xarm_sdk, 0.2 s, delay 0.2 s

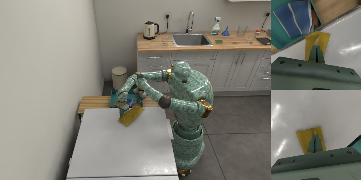R 659 -67 118, 12 7 -99, 47 -88 -1, 2. L 485 -133 144, 14 -4 -99, -45 89 -10, 2. Base. Camera 953 1004 1238, -29 -74 -61, -93 37 -1
right.set_servo_cartesian([659.2, -66.7, 118.2, -179.4, -7.9, 28.2])
right.set_gripper_position(14)
left.set_servo_cartesian([485.2, -132.6, 144.2, -174.1, 5.9, -152.4])
left.set_gripper_position(16)
base.move(0.0, 0.0, 0.0)

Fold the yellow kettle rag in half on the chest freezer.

right.set_servo_cartesian([639.2, -30.3, 150.0, -182.7, -9.3, 28.3])
right.set_gripper_position(0)
left.set_servo_cartesian([471.2, -112.5, 157.2, -173.9, 6.1, -152.4])
left.set_gripper_position(21)
base.move(0.0, -0.1, 0.0)
